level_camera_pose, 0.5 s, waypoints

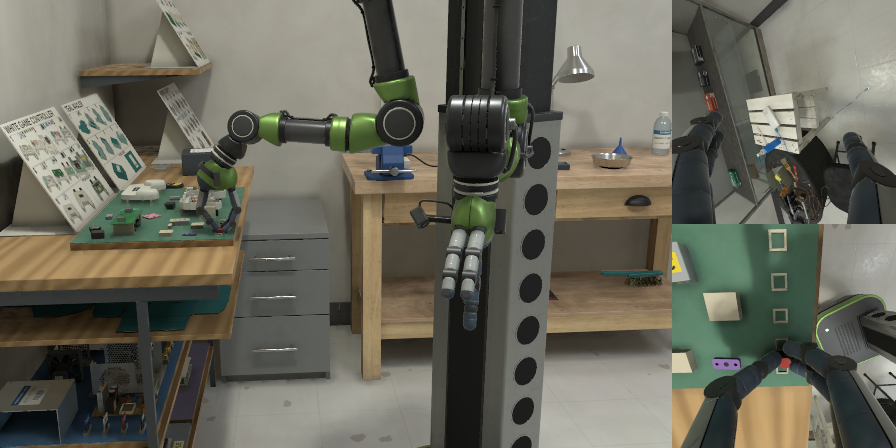R -271 437 1642, 0 100 0, 99 0 14, 5, tips 0 -11 145, 12 8 146, -12 13 147. L 161 343 886, -17 81 -56, 25 59 77, 126, tips 0 75 145, 12 -74 147, -12 -74 147. Base. Camera 474, 0 26 97, 100 1 0
R432609660500600500599500514005t500500500i500500500m500500500 L540586471483581444525559577126t500500500i500500500m500500500 B500500500

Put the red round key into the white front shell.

R426595672500600500600500507000t500503499i500499499m500496499
